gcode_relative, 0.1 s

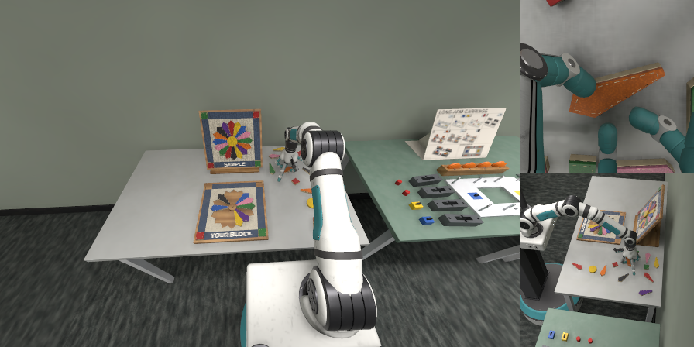R 732 -21 19, 0 0 -100, 77 64 0, 40, tips 0 -28 132, 113 -37 129, 16 23 132, -16 23 133, -113 -36 129. Base. Camera 22 182 797, 66 -4 -75, -5 -100 0

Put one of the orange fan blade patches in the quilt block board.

G91 G1 X0.0 Y-0.3 Z-2.7 A0.0 B0.0 C0.0 S30.4
M100 (thumb) 0.0 1.7 0.0
M100 (middle) -1.0 -1.5 0.0
M100 (ring) 1.0 -1.6 0.5
